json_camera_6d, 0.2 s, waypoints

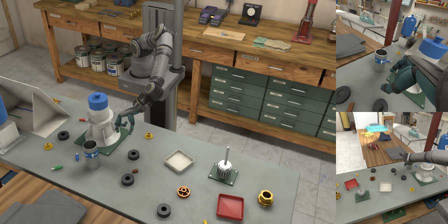R -190 83 1330, -14 98 13, -97 -16 17, 25, tips 13 13 104, 13 65 105, 5 36 62. Base. Camera 1014, 2 -80 -60
{"arm": {"position": [-0.190, 0.083, 1.330], "rotation": [-0.186, 0.100, -0.977, -0.973, -0.156, 0.170], "gripper": 0.025, "thumb": [0.013, 0.013, 0.104], "index": [0.013, 0.065, 0.105], "middle": [0.005, 0.036, 0.062]}, "base": [0.000, 0.000, 0.000]}

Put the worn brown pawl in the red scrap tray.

{"arm": {"position": [-0.160, 0.145, 1.338], "rotation": [-0.063, 0.112, -0.992, -0.996, -0.062, 0.056], "gripper": 0.026, "thumb": [0.013, 0.012, 0.104], "index": [0.013, 0.065, 0.105], "middle": [0.005, 0.036, 0.062]}, "base": [0.000, 0.000, 0.000]}
